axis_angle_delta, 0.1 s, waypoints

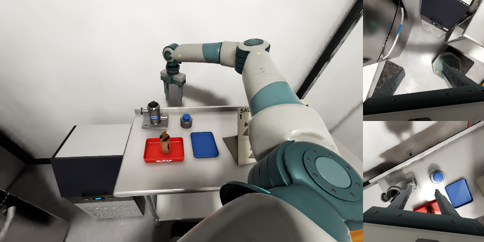R 661 -424 1124, 0 0 -100, -94 -33 0, 77. L 351 396 1255, 5 1 -100, -3 -100 -1, 128. Base. Head -40 44. Camera 102 -12 1594, 56 -48 -68, -64 -77 1

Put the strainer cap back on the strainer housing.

right position: -2.2 -2.4 -2.4; rotation: 0.04 0.05 1.00 8.4
left position: 0.1 0.1 0.1; rotation: 0.70 -0.59 0.41 0.5
base: 0.0 0.0 0.0
head: 0.9 -0.1
